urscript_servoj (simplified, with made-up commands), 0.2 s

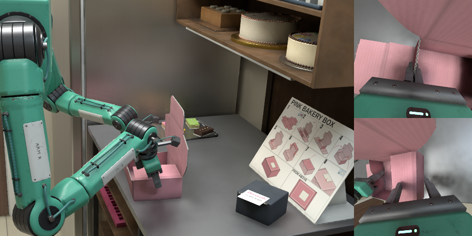R joints 4 16 -33 118 25 -82 34, 450 -49 84, 29 41 -86, 16 -91 -38, 62. L joints 10 31 -48 113 5 -78 55, 478 158 21, 48 1 -88, 2 -100 0, 2. Torso joints 836. Base. Camera 175 -1440 794, 22 91 -34, 97 -22 5
right: servoj([0.0619, 0.2856, -0.5698, 2.0523, 0.4306, -1.4237, 0.5978])
right: rq_move(111)
left: servoj([0.1738, 0.5414, -0.8455, 1.9660, 0.0806, -1.3566, 0.9639])
left: rq_move(250)
set_torso([0.836])
set_base([0.000, 0.000, 0.0000])

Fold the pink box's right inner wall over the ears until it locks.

right: servoj([0.0632, 0.2528, -0.6416, 2.0387, 0.2247, -1.4158, 0.6443])
right: rq_move(139)
left: servoj([0.1738, 0.5405, -0.8464, 1.9588, 0.0887, -1.3522, 0.9610])
left: rq_move(255)
set_base([0.000, 0.000, 0.0001])
